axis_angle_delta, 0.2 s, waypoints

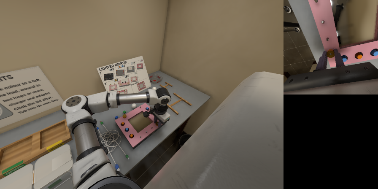R 445 -340 49, 0 0 -100, 100 -1 0, 23. Base. Head -38 40. Camera 237 -52 574, 60 -47 -65, -62 -79 0

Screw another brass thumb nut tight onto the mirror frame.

position: 0.0 0.0 0.0; rotation: -0.13 -0.12 -0.98 2.9; gripper: 3.8
base: 0.0 0.0 0.0
